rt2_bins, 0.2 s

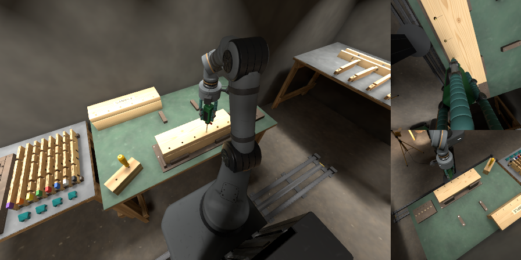R 472 -196 273, 0 0 -100, 94 34 0, 49. Base. Camera 4 133 867, 55 -30 -78, -48 -88 0

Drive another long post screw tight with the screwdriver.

0 128 128 127 128 128 128 176 128 128 128
